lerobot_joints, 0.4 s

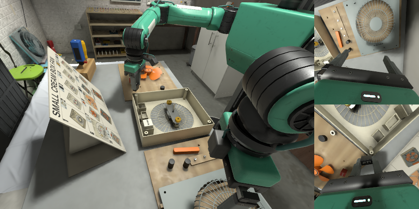R joints 92 28 -96 80 -88 85 -80, 679 -143 914, 0 0 -100, 74 68 0, 33. L joints 94 46 -84 78 90 -99 -3, 687 350 1016, 0 1 -100, 57 82 1, 110. Torso joints 585. Base. Camera 874 393 1302, -39 -64 -66, -89 45 8
{"right_j1.pos": 92.0, "right_j2.pos": 28.2, "right_j3.pos": -96.1, "right_j4.pos": 80.4, "right_j5.pos": -87.6, "right_j6.pos": 85.2, "right_j7.pos": -80.5, "right_grip.pos": 30, "left_j1.pos": 94.3, "left_j2.pos": 46.1, "left_j3.pos": -84.4, "left_j4.pos": 77.8, "left_j5.pos": 90.5, "left_j6.pos": -99.2, "left_j7.pos": -2.8, "left_grip.pos": 100, "t1.pos": 584.8, "forward.pos": 0.0, "left.pos": 0.0, "turn_left.pos": 0.0}

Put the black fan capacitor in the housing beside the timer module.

{"right_j1.pos": 90.4, "right_j2.pos": 15.0, "right_j3.pos": -95.1, "right_j4.pos": 71.2, "right_j5.pos": -88.2, "right_j6.pos": 85.2, "right_j7.pos": -101.9, "right_grip.pos": 21, "left_j1.pos": 94.3, "left_j2.pos": 46.1, "left_j3.pos": -84.4, "left_j4.pos": 77.9, "left_j5.pos": 90.5, "left_j6.pos": -99.2, "left_j7.pos": -2.8, "left_grip.pos": 100, "t1.pos": 584.7, "forward.pos": 0.1, "left.pos": 0.2, "turn_left.pos": 0.0}
